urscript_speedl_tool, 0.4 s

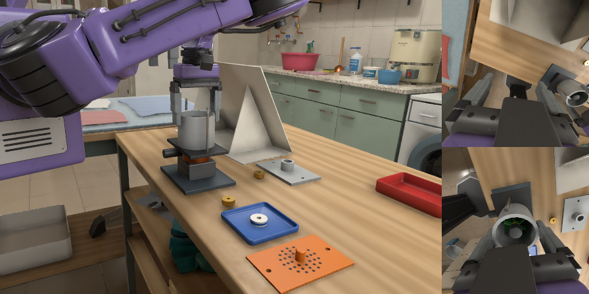R -53 174 756, 0 100 0, 88 0 47, 87. L -170 69 1006, 0 100 0, 68 0 -74, 94. Base. Camera 328, 1 31 95, 100 -2 0

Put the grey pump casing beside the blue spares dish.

speedl(in_tool([-0.001, 0.000, -0.052, 0.00, 0.00, 0.00]), a=5) # right
rq_move(46) # right
speedl(in_tool([0.000, 0.000, 0.000, 0.00, 0.00, 0.00]), a=5) # left
rq_move(0) # left
set_base([0.000, 0.000, 0.000])
